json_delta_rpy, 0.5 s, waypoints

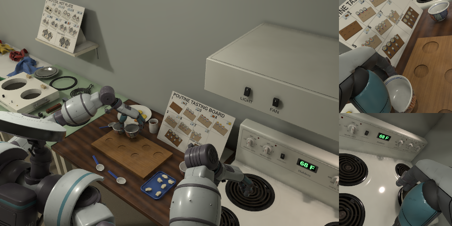R 341 -639 327, -1 0 -100, 63 -78 0, 119, tips 21 -14 152, 30 130 154, 6 130 155. L 770 21 105, -1 0 -100, -50 87 0, 72, tips 22 -10 153, 34 -101 155, 9 -102 155. Camera -456 -780 1248, 74 34 -58, 41 -91 -1

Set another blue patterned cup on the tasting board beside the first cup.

{"right": {"position": {"x": -0.5, "y": 0.7, "z": 0.5}, "rotation": {"roll": 0.0, "pitch": -0.1, "yaw": 0.0}, "thumb": {"thumb_x": 0.0, "thumb_y": 0.1, "thumb_z": 0.0}}, "left": {"position": {"x": -0.3, "y": 0.8, "z": -9.6}, "rotation": {"roll": -0.3, "pitch": -0.3, "yaw": 0.0}, "grip": 0.48, "thumb": {"thumb_x": 0.3, "thumb_y": -11.8, "thumb_z": -0.2}, "index": {"index_x": -0.7, "index_y": 6.9, "index_z": -0.3}, "middle": {"middle_x": 0.0, "middle_y": 5.8, "middle_z": -0.5}}}
